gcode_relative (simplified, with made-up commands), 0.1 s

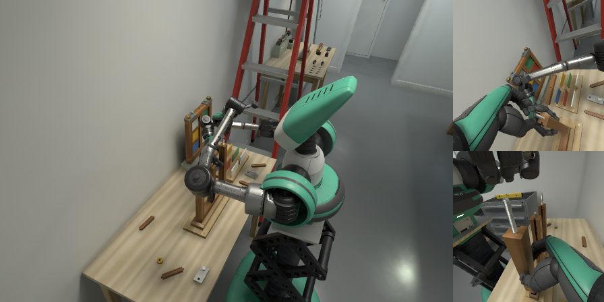R 407 -111 226, -71 0 -70, -2 100 3, 25, tips 14 26 124, 23 66 125, 6 66 126, -10 43 56, -22 42 51. L 402 -112 405, 0 1 -100, -77 63 0, 9, tips 15 -35 124, 24 -59 125, 6 -59 125, -10 -40 66, -21 -39 59. Base. Camera -33 887 1158, 30 -72 -62, -90 -43 5

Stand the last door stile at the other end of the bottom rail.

T1 G91 G1 X0.0 Y0.0 Z0.0 A0.0 B0.0 C0.0 S10.0
T2 G91 G1 X0.1 Y-0.1 Z-0.3 A0.0 B0.0 C0.0 S9.5
